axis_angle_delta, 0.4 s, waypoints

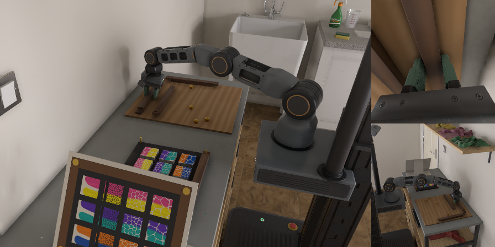R 691 -205 28, 12 0 -99, 99 1 12, 31. Base. Camera 221 1071 737, 19 -82 -54, -97 -25 4

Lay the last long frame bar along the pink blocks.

position: -2.2 0.0 0.0; rotation: 0.01 1.00 0.01 6.5; gripper: 0.0
base: 0.0 0.0 0.0
